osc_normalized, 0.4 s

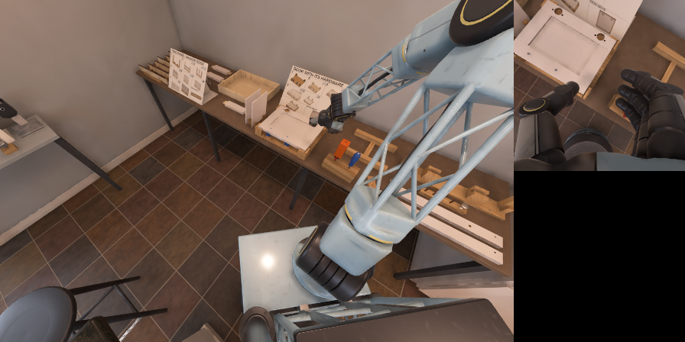R 682 -246 277, 54 -19 -82, -28 -96 4, 69, tips 0 -49 176, 30 44 178, 0 44 178, -30 44 178. Base. Head -8 56. Camera 10 194 923, 56 -7 -83, -13 -99 0

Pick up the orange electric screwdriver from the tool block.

[-0.082, -0.086, 0.042, -0.084, 0.073, 0.162, 0.11, 0.000, 0.000, 0.000, 0.000, 0.000, 0.000, 0.000, 0.000, 0.000, 0.000, 0.000, 0.000, 0.000, 0.000, 0.000, 0.000, 0.000]
